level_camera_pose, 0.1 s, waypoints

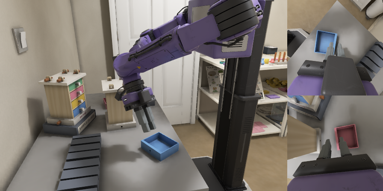R -135 337 951, -51 83 -22, -35 4 94, 30. L 7 332 571, 31 87 -39, -77 0 -64, 14. Base. Camera 428, -1 36 93, 100 3 0
R466584488449583478465504594030 L502583393531587461423500436014 B500500500

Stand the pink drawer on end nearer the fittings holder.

R464590488453587483467500594030
